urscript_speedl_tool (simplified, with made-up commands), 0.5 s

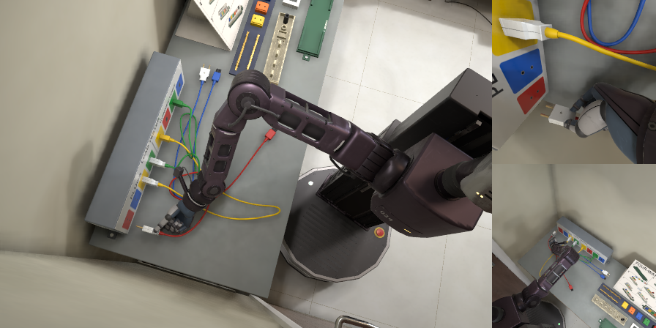R -169 1031 107, -75 -5 -66, -1 100 -5, 4, tips 12 28 104, 13 52 105, 6 38 53, -9 36 47, -18 35 43. Base. Camera 1915, 6 96 27, 100 -6 0

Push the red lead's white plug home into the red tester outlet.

speedl(in_tool([0.023, 0.023, 0.002, 0.00, 0.00, 0.00]), a=5)
rq_move(255)
set_thumb([-0.002, -0.035, 0.025])
set_index([-0.007, 0.034, 0.026])
set_middle([0.000, 0.000, -0.002])
set_ring([0.000, 0.000, 0.000])
set_little([-0.001, 0.004, -0.003])
set_base([0.000, 0.000, 0.000])
